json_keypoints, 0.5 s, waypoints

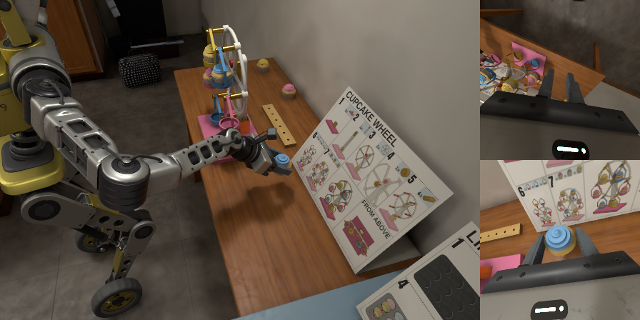R 557 -446 110, 78 -13 -62, -21 -98 -6, 58. L 318 202 372, 18 -29 -94, 18 95 -26, 24. Base. Camera 117 -960 768, 36 62 -70, 86 -50 0
{"right": {"points": [463.6, -430.0, 183.9, 565.0, -407.9, 112.2, 548.4, -483.6, 107.5]}, "left": {"points": [296.7, 237.4, 484.3, 322.4, 223.2, 365.9, 314.5, 181.5, 377.4]}, "base": [0.0, 0.0, 0.000]}

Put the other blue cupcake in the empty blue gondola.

{"right": {"points": [405.4, -404.2, 184.1, 506.4, -384.1, 112.2, 490.3, -455.9, 107.4]}, "left": {"points": [296.3, 237.2, 484.4, 322.3, 223.2, 366.0, 314.4, 181.5, 377.4]}}
